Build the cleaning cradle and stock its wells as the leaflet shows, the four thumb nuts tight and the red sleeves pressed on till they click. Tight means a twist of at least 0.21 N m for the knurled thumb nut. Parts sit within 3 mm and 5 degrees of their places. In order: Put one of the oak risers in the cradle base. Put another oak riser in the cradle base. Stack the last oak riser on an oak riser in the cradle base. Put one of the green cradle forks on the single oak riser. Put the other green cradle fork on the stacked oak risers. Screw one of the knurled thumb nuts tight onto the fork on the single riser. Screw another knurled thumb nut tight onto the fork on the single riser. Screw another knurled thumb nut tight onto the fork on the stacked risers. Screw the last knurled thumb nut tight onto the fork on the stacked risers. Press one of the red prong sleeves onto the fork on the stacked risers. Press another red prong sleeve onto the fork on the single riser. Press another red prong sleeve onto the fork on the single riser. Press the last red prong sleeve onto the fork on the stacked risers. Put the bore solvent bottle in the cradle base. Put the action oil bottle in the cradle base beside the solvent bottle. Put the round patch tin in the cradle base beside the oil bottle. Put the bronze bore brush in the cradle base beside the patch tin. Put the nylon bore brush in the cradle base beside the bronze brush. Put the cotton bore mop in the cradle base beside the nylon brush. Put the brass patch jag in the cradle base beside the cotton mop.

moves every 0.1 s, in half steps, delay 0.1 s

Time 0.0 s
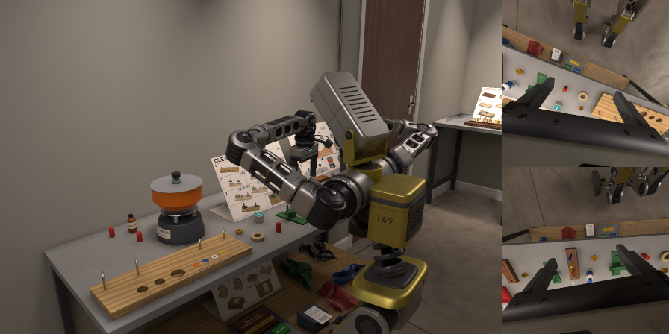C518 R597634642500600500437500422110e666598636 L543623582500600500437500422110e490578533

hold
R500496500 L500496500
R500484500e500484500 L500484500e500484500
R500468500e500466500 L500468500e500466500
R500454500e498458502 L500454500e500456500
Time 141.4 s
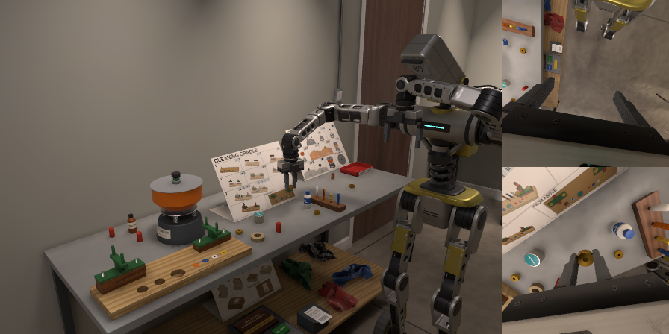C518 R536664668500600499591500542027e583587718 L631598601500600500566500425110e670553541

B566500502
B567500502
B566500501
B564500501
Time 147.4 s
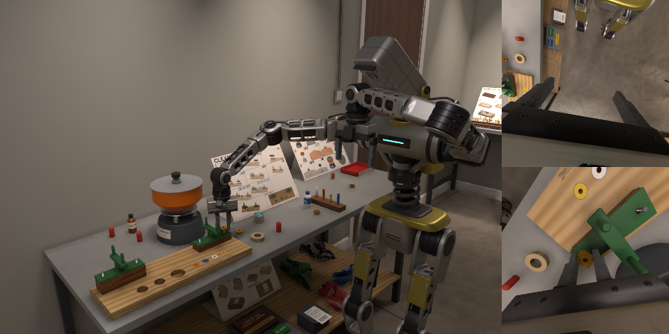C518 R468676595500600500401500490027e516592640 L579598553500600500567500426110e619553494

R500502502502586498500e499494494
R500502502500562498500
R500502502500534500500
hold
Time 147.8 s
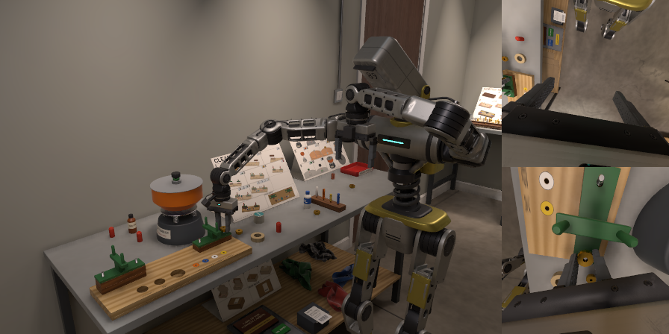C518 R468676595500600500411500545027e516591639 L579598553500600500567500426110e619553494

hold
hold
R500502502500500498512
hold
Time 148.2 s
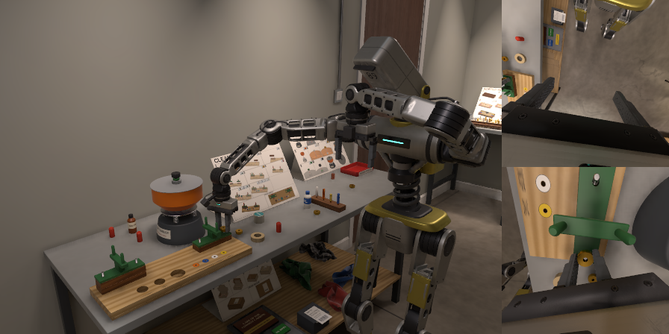C518 R468676595500600500412500547028e516591639 L579598553500600500567500426110e619553494

R500500500500498500500
hold
R500500498500484500500
R500500500500456500500
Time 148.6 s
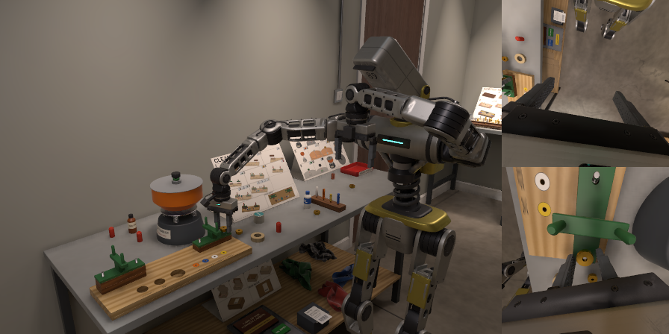C518 R468677596500600500411500545039e516591639 L579598553500600500567500426110e619553494

R500500500500426500500
R500500500500404500500
R498500500498394500500e500500500
R500500500498390500500
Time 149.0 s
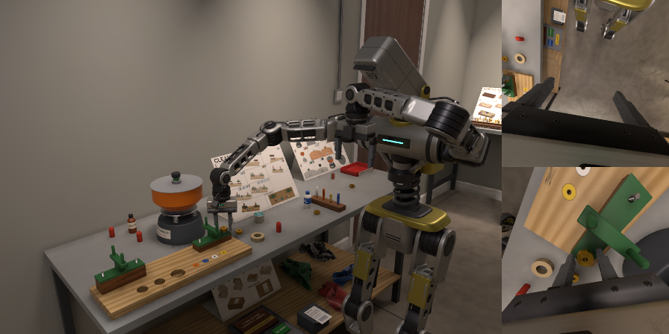C518 R468677596500600500401500487039e516592640 L579598553500600500567500426110e619553494

R500498500500390500500
R500500500500390500500
R500500500500390500500e500500500
R500500502500390500500
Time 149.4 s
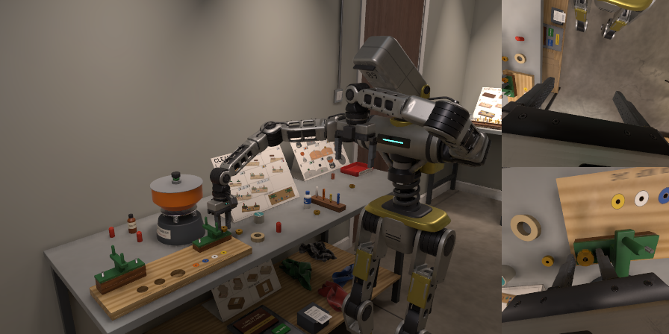C518 R467677596500600500442500418039e517593640 L579598553500600500567500426110e619552494

R500498500500390500500
R500500500500390500500
R500500500500390500500e500498500
R500500500500390500500
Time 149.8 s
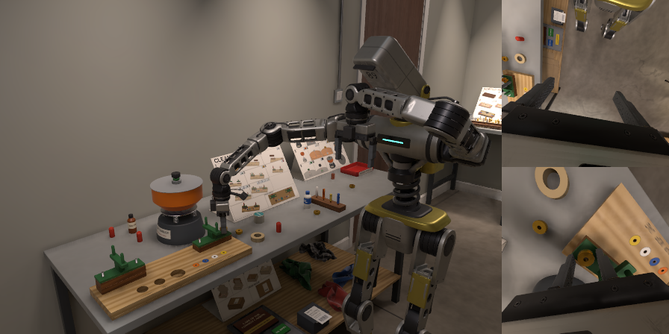C518 R468677596500600500522500402039e517593641 L579598553500600500567500426110e619552494

R500500498498390500500
R500500502500390498500
R500500502500390500500e500498500
R500500498498388500500
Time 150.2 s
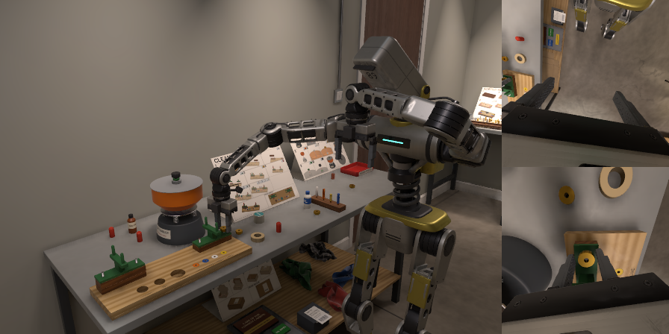C518 R468676596501600500587499450039e517594641 L579598553500600500567500426110e619553494

R500500498500388500500
R500500500500390500500
R500500500500390500500e500500500
R500500502500390500500
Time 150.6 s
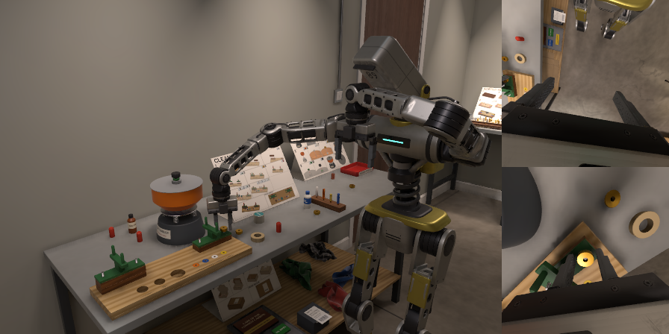C518 R468676596501600500595499531039e517594641 L578598553500600500567500426110e619552494

R500498500498398500500
R500500502498414500500
R500500500500440500500e500496498
hold
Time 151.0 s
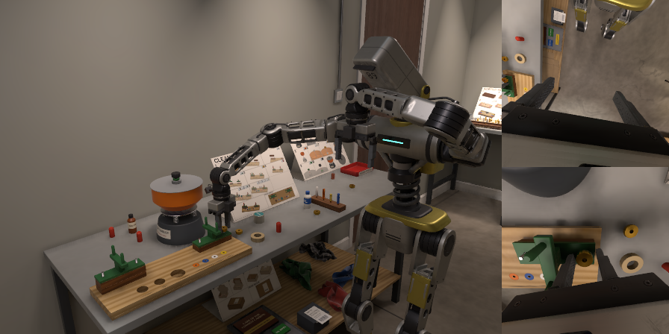C518 R468676596501600500549500587039e517594641 L578598553500600500567500426110e619552494

R500500498500494500500
hold
R500500500500500500461
hold
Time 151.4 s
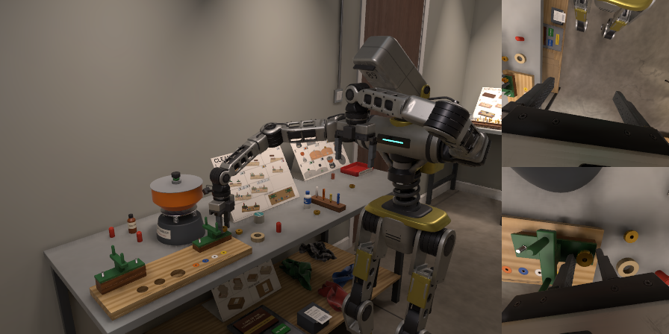C518 R468676596501600500546500589039e517594641 L579598553500600500567500426110e619552494

hold
hold
R500500502500518500500
R500500502500546500500
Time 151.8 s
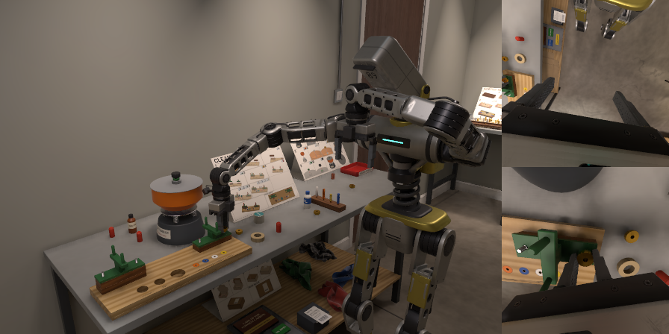C518 R467676596500600500548500588027e517594641 L578598553500600500567500426110e619552494

R500500502500574500500
R500500502500596500500
R500500502502606500500e500494498
R500500502502610500500
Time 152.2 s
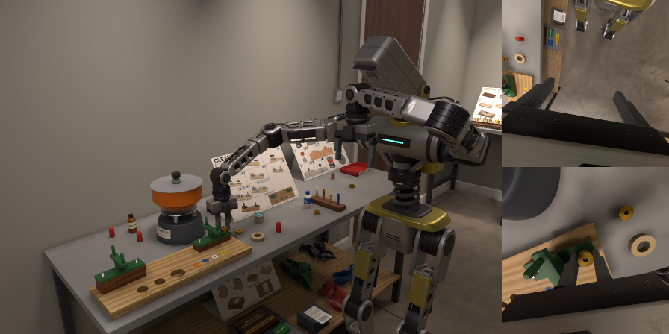C518 R468676596500600499589500545027e517595641 L579598553500600500567500426110e619552494

R500500502502610500500
R500500502502610500500e500494498
R500500502502610500500
R500500502502610500500
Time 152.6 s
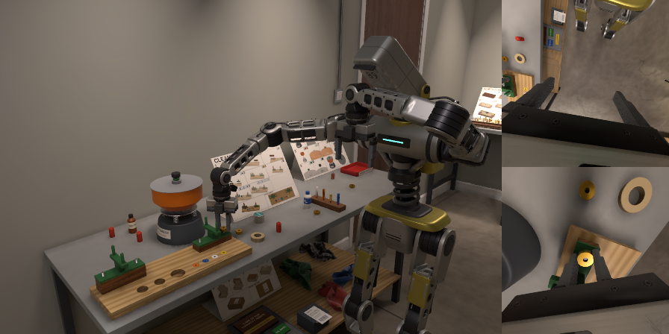C518 R468676596500600499594500465027e517593641 L579598553500600500567500426110e619552494

R498500502502612500500
R498500502502612498500e499494494
R498500502502610498500
R498500502502610500500
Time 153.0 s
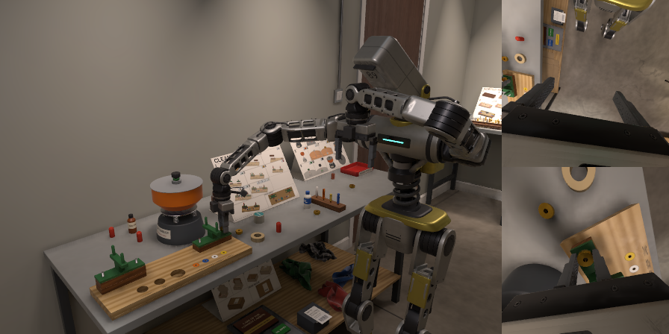C518 R468676596500600500537500407027e517593641 L579598553500600500567500426110e619552494

R498500502500610500500
R498500502502610500500e499492496
R498500502502612500500
R499500504502612500500
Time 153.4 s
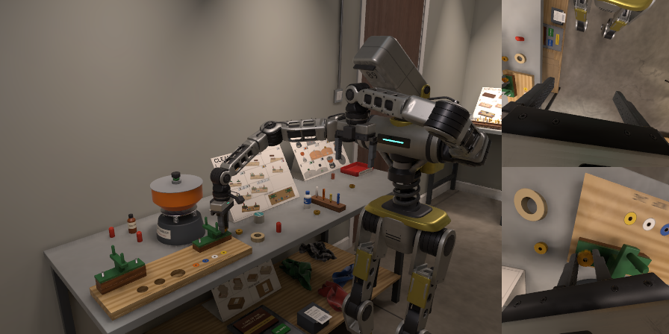C518 R468676595500600499447500415027e517592640 L579598553500600500567500426110e619552494

R499500504502610500500
R499500504502610500500
R499500504502610500500e497494494
R499500504502612498500
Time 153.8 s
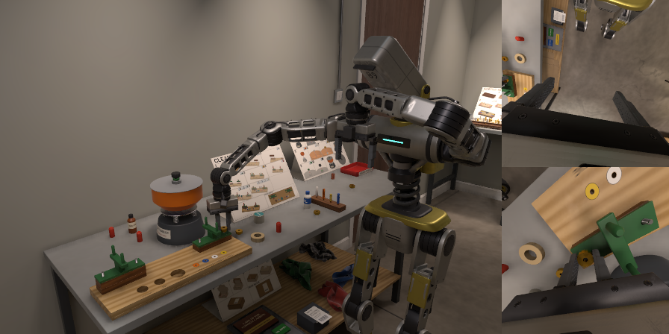C518 R468677595500600499404500472027e517592640 L579598553500600500567500426110e619552494

R501500504502602498500
R501500504502586498500
R501500504502560498500
R501500504502528498500
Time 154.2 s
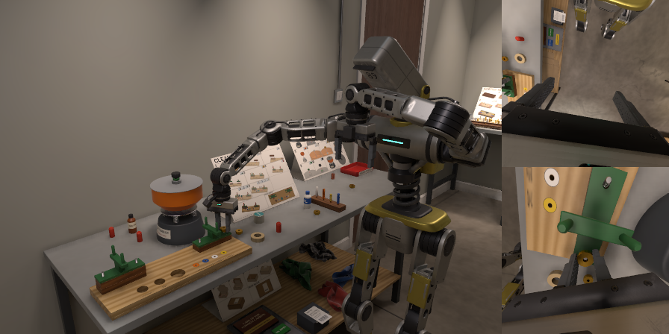C518 R468677595500600499409500540027e516592640 L578598553500600500567500426110e619553494

hold
hold
R501500504500500500512
hold
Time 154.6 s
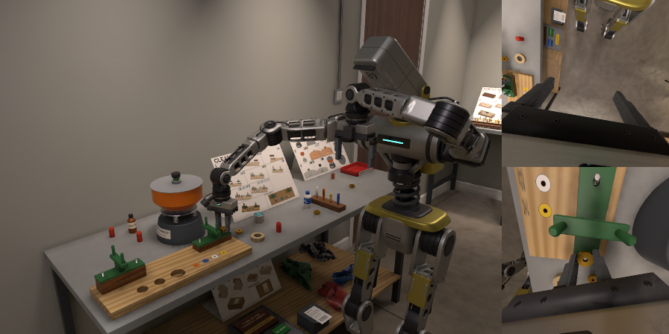C518 R468677595500600500412500547027e516592640 L579598553500600500567500426110e619553494

hold
hold
R500500498500494498500
R500500500500470498500e499492494
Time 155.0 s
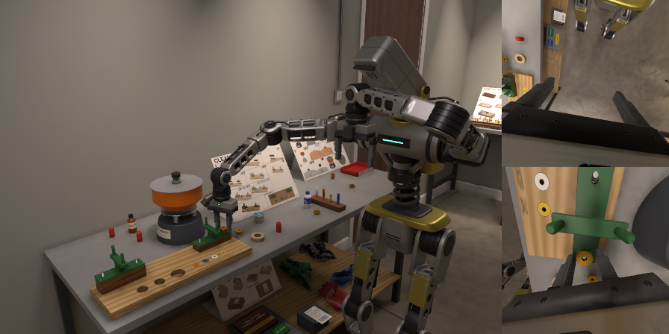C518 R468677596500600500411500545039e517592640 L579598553500600500567500426110e619553494

R500500500500440500500
R500500500500414502500
R502502502500398500500
R500500500500392500500
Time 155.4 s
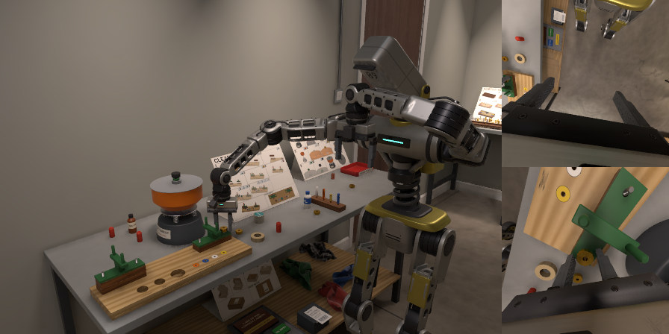C518 R468677596500600500401500487039e517592640 L579598553500600500567500426110e619552494

R500500500500390500500
R500500500500390500500e500500500
R500500500500390500500
R500498500498390500500
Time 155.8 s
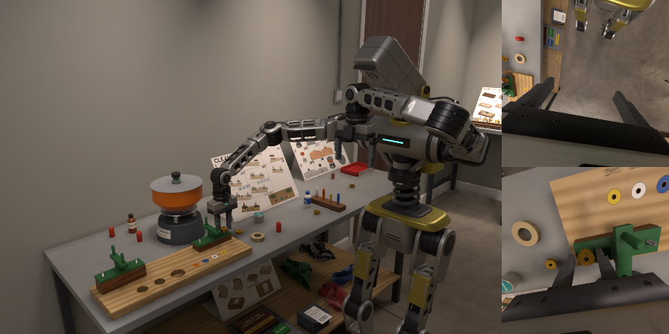C518 R468677596500600500434500425039e517592640 L579598553500600500567500426110e619552494

R500500500500390500500e500498500
R500500500500390500500
R500500498500388500500
R500500502500390500500
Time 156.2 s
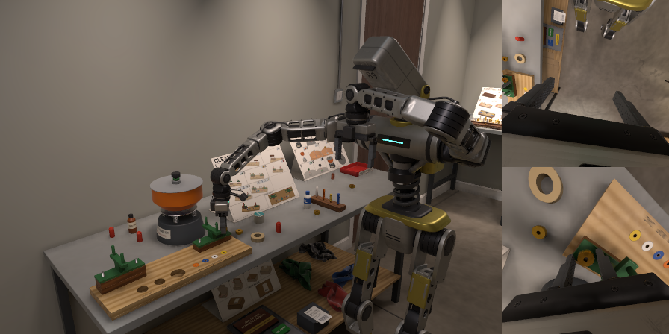C518 R468677596500600500511500401039e517593641 L579598553500600500567500426110e619553494

R500500502500390500500
R500500500500390500500e500496498
R500500498500390500500
R500500498500390500500
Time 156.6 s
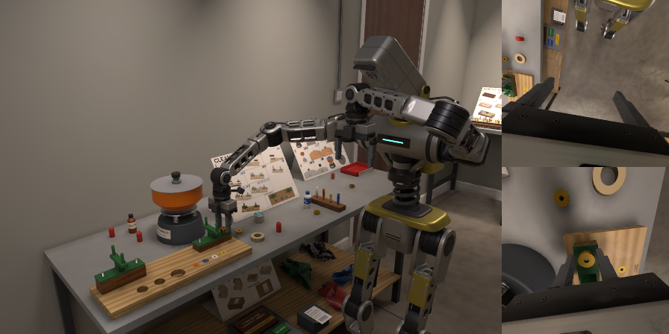C518 R468676596500600500581500442039e517593641 L578598553500600500567500426110e619552494

R500502502500390500500
R498500502500390500500
R500500500500390500500e500500500
R500500500500390500500
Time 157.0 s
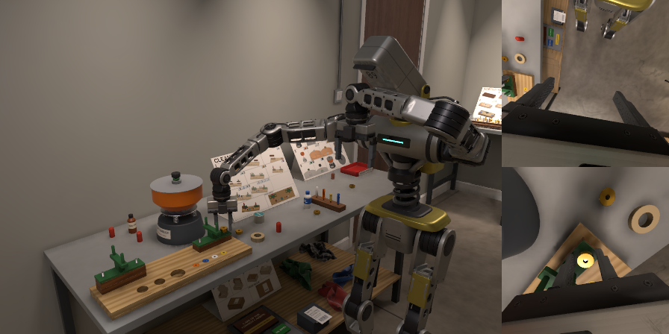C518 R468677596500600500595500531039e517594641 L579598553500600500567500426110e619553494

R500500500500392500500
R500500500500406500500e500500500
R500500500498424500500
R500500500498456500500
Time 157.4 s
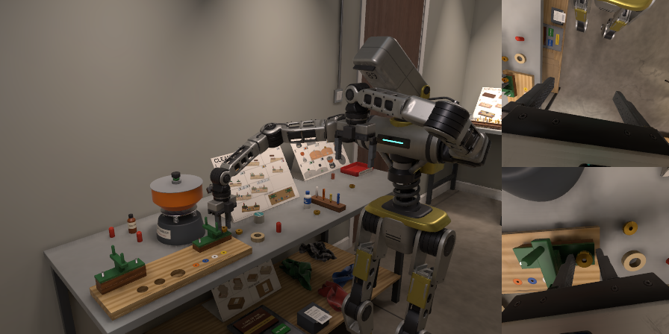C518 R468677596500600500558500582039e517594641 L579598553500600500567500426110e619553494

R500500500500486500500
hold
R500500500
hold
R500500500500500500461
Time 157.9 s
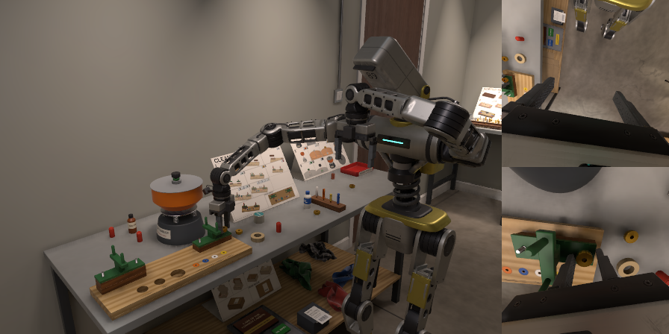C518 R468677596500600500547500588039e517595641 L579598553500600500567500426110e619553494

R500500500
hold
hold
R503500504502516500500
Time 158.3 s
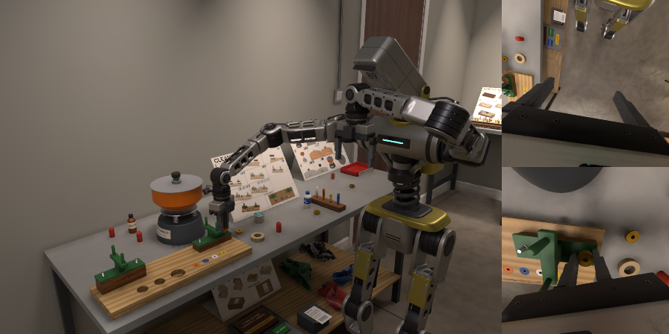C518 R467677596500600499547501588027e517595641 L578598553500600500567500426110e619553494

R503500504502546498500
R503500504502574498500e497494494
R503500504502596500500
R503500504502608498500
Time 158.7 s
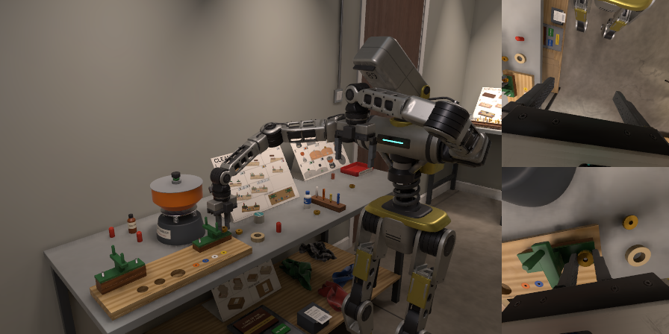C518 R467677596500600499577501563027e517594641 L578598553500600500567500426110e619553494

R503500504502612498500
R500500502502612498500
R500500502502612498500e502494498
R500500502502612498500
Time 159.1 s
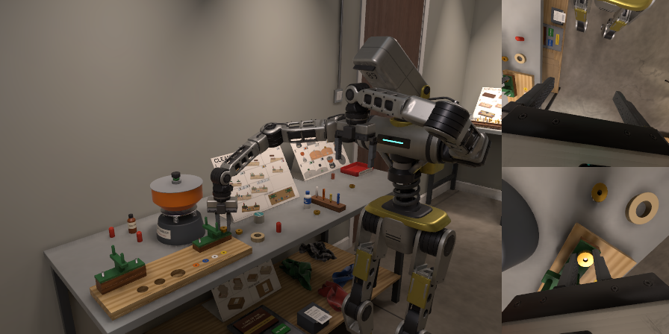C518 R468677596500600500597500475027e517594641 L579598553500600500567500426110e619553494

R500500502500610498500
R500500502500610498500e500498500
R498500502500612498500
R498500502500612498500e500496498
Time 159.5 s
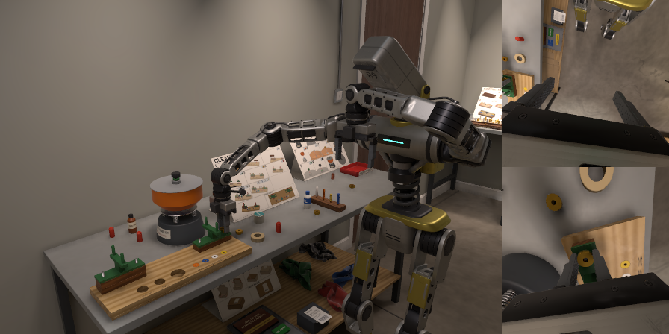C518 R468677596500600500556500417027e517593641 L579598553500600500567500426110e619553494

R499500504500610500500
R499500504500610500500
R499500504500612498500e497498496
R499500504500612500500
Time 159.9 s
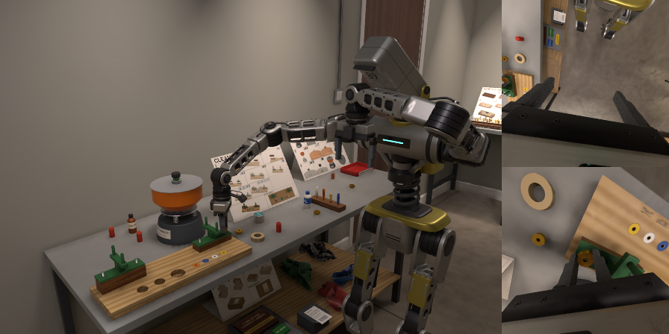C518 R468677596500600500476500403027e517593641 L579598553500600500567500426110e619553494

R499500504502612500500
R499500506502612500500e497496496
R499500506502610500500
R499502506502610500500
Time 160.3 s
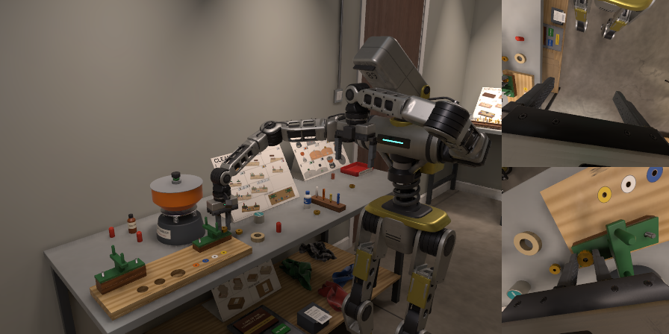C518 R468677595500600499412500453027e517592640 L579598553500600500567500426110e619553494

R499502506502612500500e500496498
R501502506502604498500
R501502506502588498500
R501502506502560498500
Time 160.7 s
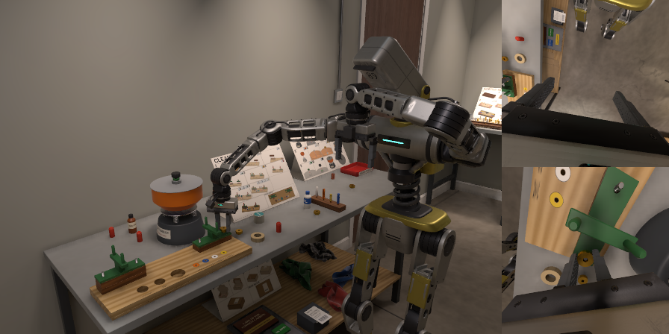C518 R468677595500600499404500529027e516592640 L579598553500600500567500426110e619553494

R501500506502528498500
hold
hold
R501500506500500498512
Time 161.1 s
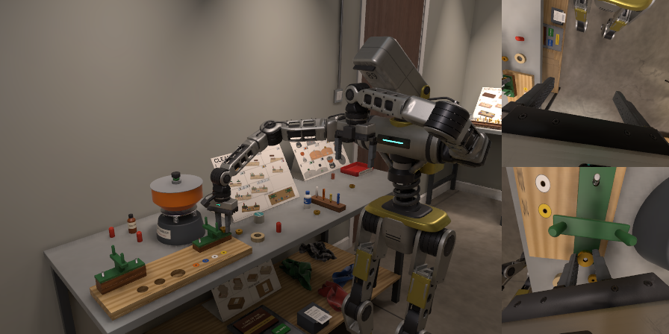C518 R468677595500600500412500547027e516592640 L578598553500600500567500426110e619553494

hold
hold
hold
R500500500502494500500
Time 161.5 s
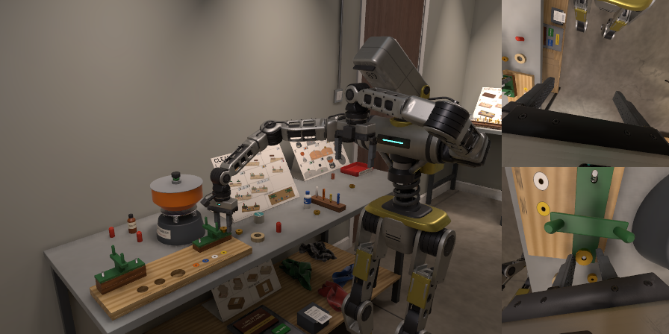C518 R468677596500600499412501547039e517592640 L578598553500600500567500426110e619553494

R500500500500468500500
R500500500500440500500e500496498
R500502500500414500500
R500500500500398500500
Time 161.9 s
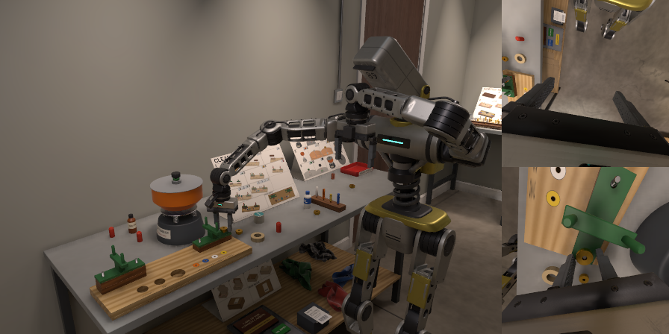C518 R468677596500600500401500517039e516592640 L578598553500600500567500426110e619553494

R500500502500392500500
R500500500498390500500e500500502
R500500500498390500500
R500500498500390500500
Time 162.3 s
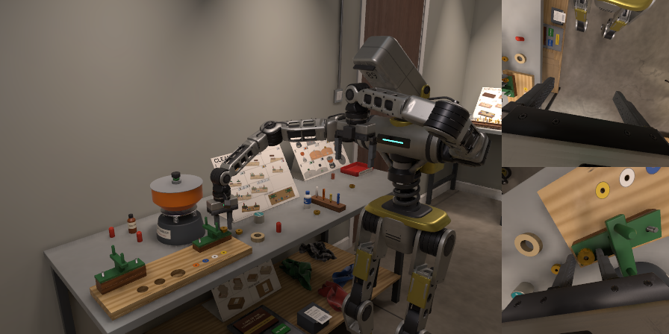C518 R468677596500600500420500440039e517592640 L579598553500600500567500426110e619552494

R500500500500390500500
R500500500500390500500e500498500
R500500502500390500500
R500500498500390500500
